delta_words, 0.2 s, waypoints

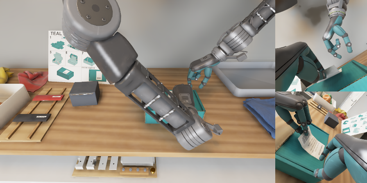R 245 353 572, -3 100 0, -99 -3 12, 14, tips 15 27 125, 16 67 125, 6 44 74, -10 40 66. L 161 359 495, 3 64 77, -3 77 -64, 0, tips 15 -41 124, 17 -52 126, 7 -45 65, -10 -42 57. Base. Camera 471, -1 55 83, 100 1 0

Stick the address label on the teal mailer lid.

R left 31 down 6 away 2 tipaway 0t500500500i500500500m500500500r500500500 L left 1 down 10 near 3 tipaway 0t500499499i500502499m500500500r500500500 B500500500
